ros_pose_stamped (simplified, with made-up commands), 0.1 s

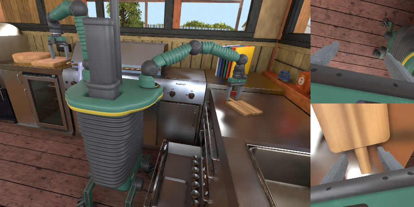R 270 -742 724, 0 0 -100, -48 87 0, 72. L 137 498 930, 0 0 -100, 0 -100 0, 110. Base. Camera -932 -470 1154, 89 21 -41, 24 -97 3
right_pose: {position: {x: 0.2697, y: -0.7420, z: 0.7241}, orientation: {x: -0.250, y: 0.968, z: 0.001, w: 0.002}}
right_gripper: {position: 0.0720}
left_pose: {position: {x: 0.1371, y: 0.4979, z: 0.9299}, orientation: {x: -1.000, y: 0.000, z: 0.001, w: 0.001}}
left_gripper: {position: 0.1100}
base: {forward: 0.0000, left: 0.0000, turn_left: 0.000}

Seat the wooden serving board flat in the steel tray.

right_pose: {position: {x: 0.2678, y: -0.7439, z: 0.7131}, orientation: {x: -0.250, y: 0.968, z: 0.000, w: 0.002}}
left_pose: {position: {x: 0.1368, y: 0.4978, z: 0.9299}, orientation: {x: -1.000, y: 0.000, z: 0.001, w: 0.000}}
base: {forward: 0.0000, left: 0.0001, turn_left: 0.000}
